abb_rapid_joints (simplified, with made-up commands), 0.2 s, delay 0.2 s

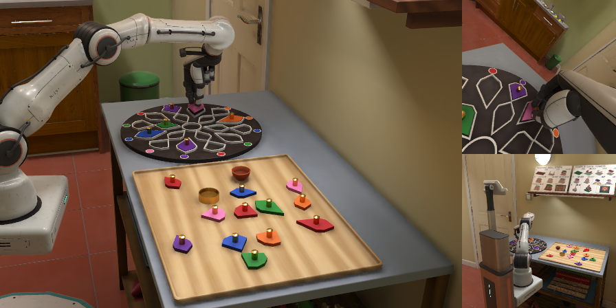R joints -36 48 52 13 86 -109, 560 536 61, 0 0 -100, -35 94 0, 5, tips 21 52 176, 34 77 178, 9 79 178, -14 61 79, -31 59 72. Torso joints 359. Base. Camera 508 -1400 789, 8 90 -43, 100 -8 2
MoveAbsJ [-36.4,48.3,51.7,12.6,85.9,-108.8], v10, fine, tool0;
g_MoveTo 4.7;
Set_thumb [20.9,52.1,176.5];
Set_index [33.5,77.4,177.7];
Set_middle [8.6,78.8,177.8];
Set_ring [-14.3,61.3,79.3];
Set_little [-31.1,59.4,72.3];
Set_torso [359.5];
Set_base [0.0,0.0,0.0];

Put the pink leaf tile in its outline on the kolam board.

MoveAbsJ [-36.4,49.5,51.5,12.8,85.8,-110.0], v50, fine, tool0;
g_MoveTo 0.0;
Set_thumb [22.1,58.2,175.0];
Set_index [32.8,73.2,176.8];
Set_middle [8.3,74.6,175.5];
Set_ring [-14.5,61.7,78.9];
Set_little [-30.2,58.6,72.3];
Set_base [0.0,-0.1,0.0];
